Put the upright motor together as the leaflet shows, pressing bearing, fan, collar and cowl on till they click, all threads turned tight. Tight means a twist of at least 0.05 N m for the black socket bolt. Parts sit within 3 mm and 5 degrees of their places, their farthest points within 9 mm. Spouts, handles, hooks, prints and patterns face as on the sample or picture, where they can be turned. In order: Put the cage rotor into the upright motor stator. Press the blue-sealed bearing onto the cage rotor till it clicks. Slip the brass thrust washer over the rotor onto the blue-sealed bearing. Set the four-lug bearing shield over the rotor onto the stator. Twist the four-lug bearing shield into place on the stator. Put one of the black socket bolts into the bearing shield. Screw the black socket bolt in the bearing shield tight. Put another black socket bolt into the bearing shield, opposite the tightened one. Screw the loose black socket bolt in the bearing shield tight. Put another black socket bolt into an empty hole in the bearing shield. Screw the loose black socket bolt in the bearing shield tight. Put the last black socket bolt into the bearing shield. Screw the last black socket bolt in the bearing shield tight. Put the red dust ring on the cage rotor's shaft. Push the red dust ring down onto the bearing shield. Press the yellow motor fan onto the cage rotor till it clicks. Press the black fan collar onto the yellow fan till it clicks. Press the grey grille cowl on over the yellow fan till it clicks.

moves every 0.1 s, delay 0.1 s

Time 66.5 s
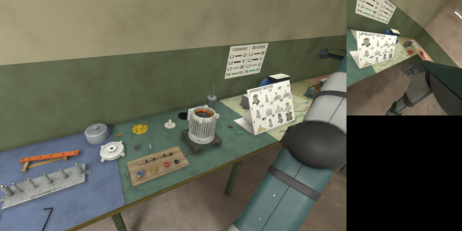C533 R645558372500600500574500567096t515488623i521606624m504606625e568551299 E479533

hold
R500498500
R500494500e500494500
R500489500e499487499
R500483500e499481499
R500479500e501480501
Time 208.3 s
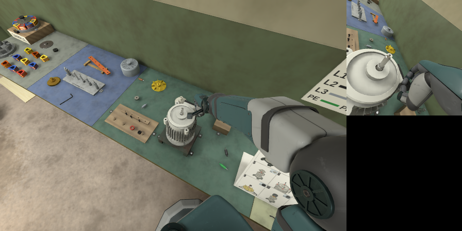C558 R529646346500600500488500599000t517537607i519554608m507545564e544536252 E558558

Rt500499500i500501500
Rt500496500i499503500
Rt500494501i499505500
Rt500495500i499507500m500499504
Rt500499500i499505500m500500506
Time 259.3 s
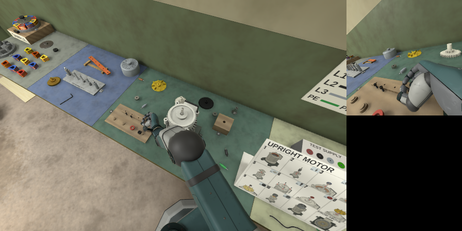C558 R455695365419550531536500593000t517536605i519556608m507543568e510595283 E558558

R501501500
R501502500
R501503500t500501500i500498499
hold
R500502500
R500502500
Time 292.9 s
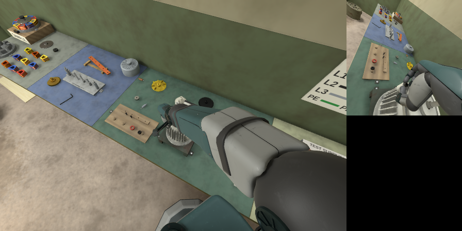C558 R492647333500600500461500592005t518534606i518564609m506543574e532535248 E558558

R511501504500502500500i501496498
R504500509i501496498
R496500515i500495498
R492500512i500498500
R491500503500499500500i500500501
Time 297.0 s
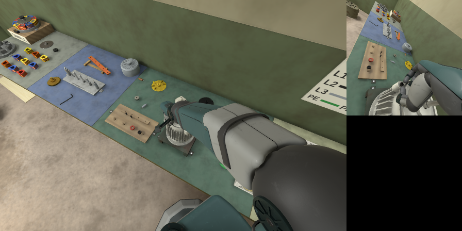C558 R494647337500600500463500593005t517532606i518561607m506543574e533536250 E558558

R492500501500499500500t499501500
R490501499500498500500
R490500497500498500500t502503499
R496500491
R503501485t503504498
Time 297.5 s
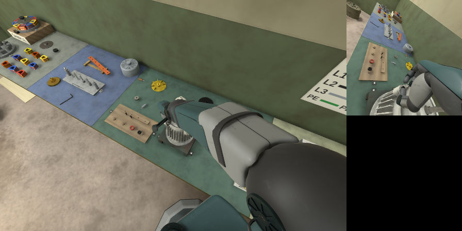C558 R491647337500600500461500592006t515530608i518561607m506543574e531537250 E558558

R508500488t502502499
R509499497500501500500t501500500
R510500503500502500500t500499500
R512501505500502500500i500497499
R505500510500502500500i500496499
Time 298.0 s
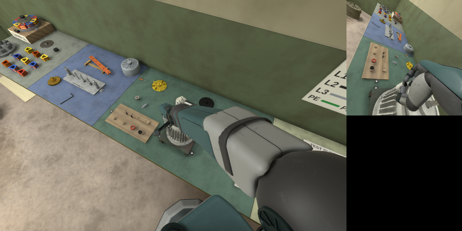C558 R494647334500600500462500592005t518533606i518564609m506543574e534535247 E558558

R496500515i501496499
R491500511500500500500
R491501503500498500500i500500499
R490500499i499501500
R490500497500498500500t501503499
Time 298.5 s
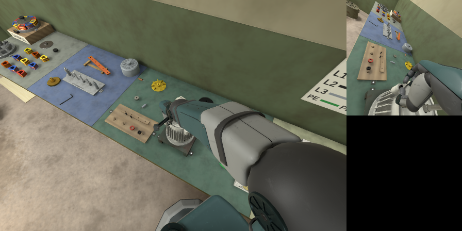C558 R492647338500600500462500593006t516530607i518560607m506543574e531537251 E558558

R496500491
R504500486t501504498
R509500489500501500500t501501499
R510500497500502500500
R510501503500502500500t500499500
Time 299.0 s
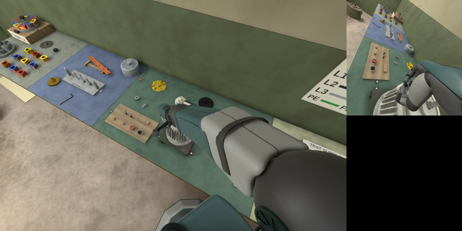C558 R492647333500600500461500592004t518534606i518563608m506543574e532535248 E558558

R512500505500502500500i500498500
R506500510i501496499
R496500515
R491501511
R491501503500499500500i499500500
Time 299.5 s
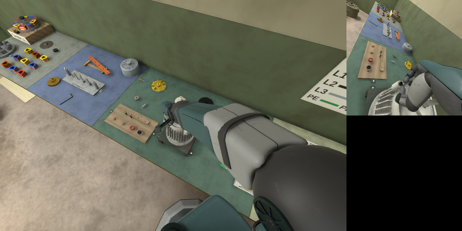C558 R494647338500600500463500593005t518532606i518561608m506543574e533537250 E558558

R490501499500498500500i500501500
R490501497500498500500t502503499i500501500
R496502491
R504502486t502503499
R509500489500501500500
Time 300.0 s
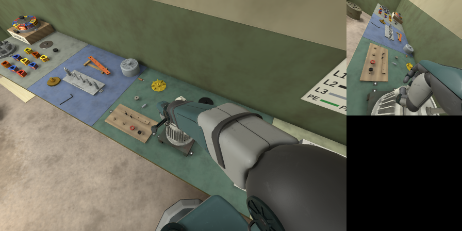C558 R491647335500600500461500592004t518533606i518561608m506543574e532536249 E558558

R509499497t500499500
R510500503500502500500
R512500505i499498500
R510500506500502500500
R501500507i500496499
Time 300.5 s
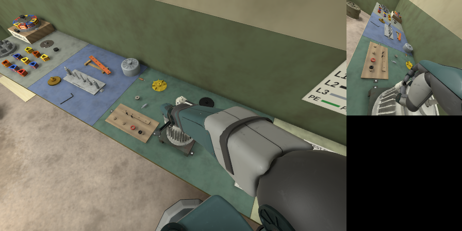C558 R495647334500600500462500593006t518533606i518564609m506543574e533535248 E558558

R495500506
R498501503500500500500t499501500
Ri500501500
hold
hold
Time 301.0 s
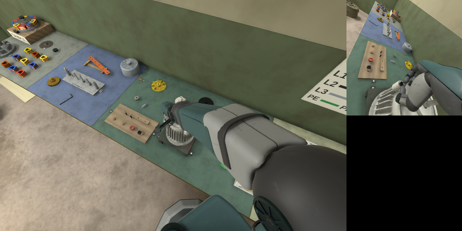C558 R494647336500600500463500593004t518533606i518561608m506543574e533536249 E558558

hold
hold
R498500504
R496500508i500499500
R494500506
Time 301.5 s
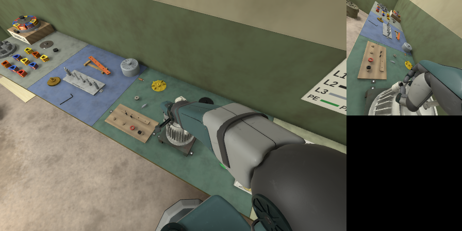C558 R494647338500600500463500593005t518533606i518562608m506543574e533536250 E558558

R492500501500499500500t499501500
R490500499500498500500
R490500497500498500500t501503499
R496501491
R504501485t503504498
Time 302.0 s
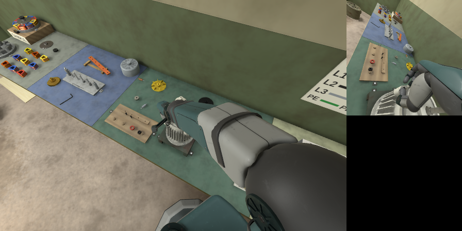C558 R490647336500600500461500592006t516531608i518561608m506543574e531537250 E558558

R508500488t502502499
R509499497500501500500t501500500
R510500503500502500500t500499500
R512500506500503500500
R509499512
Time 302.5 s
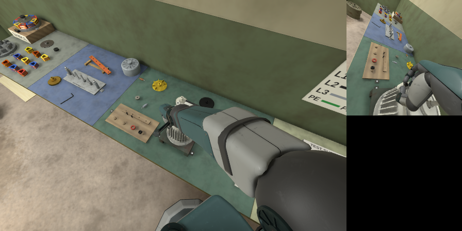C558 R494647333501600500462500592004t518533606i519562608m506543574e534535248 E558558

R505500518
R495500512500500500500
R489501503500499500500t497501500
R488502499500498501500
R489502497500498500500
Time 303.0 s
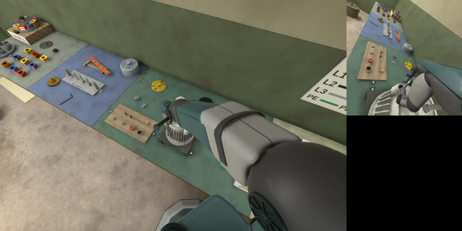C558 R492647338500600500462500593006t514531607i518561608m506543574e531537251 E558558

R494502490t504502499
R501502485t505503499
R508501490t503501500
R511499497500502500500t501500500
R510499503
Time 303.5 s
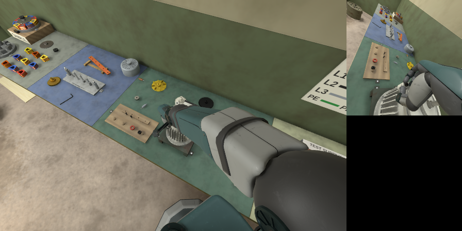C558 R492647333500600500461500592004t518533606i518562608m506543574e532535248 E558558

R511500506500502500500
R509499513500502501500
R505499520500502501500
R502498518i498503501
R497499506500500501500t499500500
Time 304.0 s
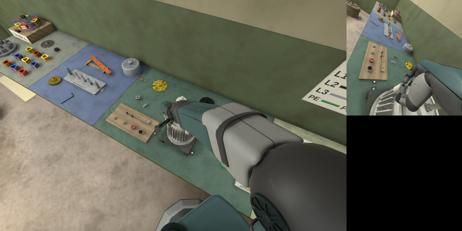C558 R494647338501600500463500593005t519531607i518560607m506543574e533537250 E558558

R488500499501498500500
R487500496500498500500
R494500491t500503498
R501501485
R507500488t501502499
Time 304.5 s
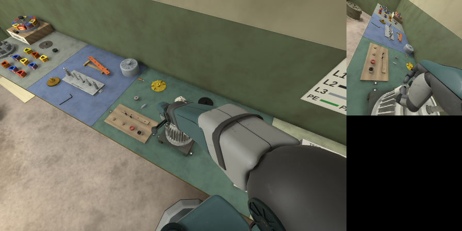C558 R491647335500600500461500592004t517533606i518561608m506543574e531536249 E558558

R509499497500501500500t501500500
R510500504500502500500
R512500506500503500500
R511499508t500499500
R509499511
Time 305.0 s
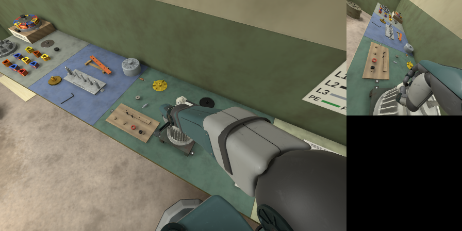C558 R494647334501600500462500592003t518533606i519560607m506543574e534535248 E558558

R508499511
R509498509i498505502
R508498504i498505502
R499499499i500501500
R497500499t496499500
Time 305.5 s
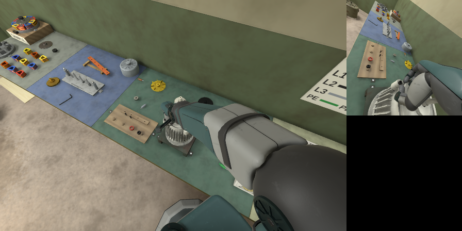C558 R495647337501600500463500593004t521533606i518562608m506543574e533536250 E558558

R498500499t496499500
hold
R498500499500500500500t496500501
Rt497500501
hold
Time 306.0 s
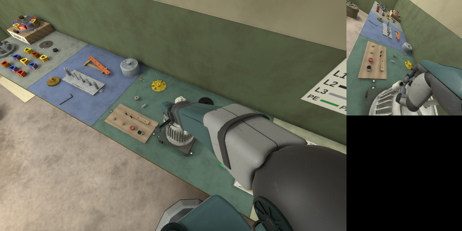C558 R494647336500600500463500593004t517533606i518562608m506543574e533536249 E558558

R499500500500499500500
R497500500501495497500t498499500
R495500499502491495500
R495499499503489494500t499500500
R497499500504489494500t501500499
